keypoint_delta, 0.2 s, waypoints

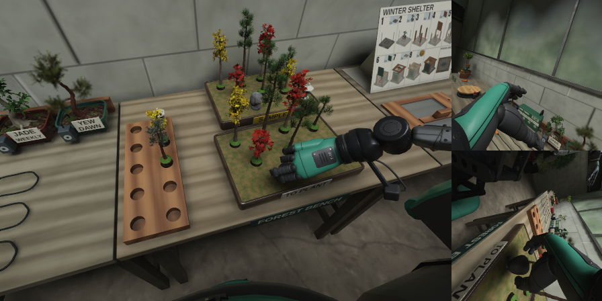R 166 444 304, -24 83 51, -91 0 -42, 56, tips 15 11 124, 24 82 125, 7 83 125, -10 40 66, -21 39 60. L -553 123 27, 2 43 90, 90 40 -20, 96, tips 15 12 123, 21 -106 124, 4 -106 125, -13 -107 122, -28 -104 102. Base. Head -17 48. Camera 1382, 1 78 63, 100 -1 0

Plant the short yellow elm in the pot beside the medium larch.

R506476486496501498504501502t500500500i500501500m500500500r500500500l500500500 L500500499500500501500500500 B500500500 E503499
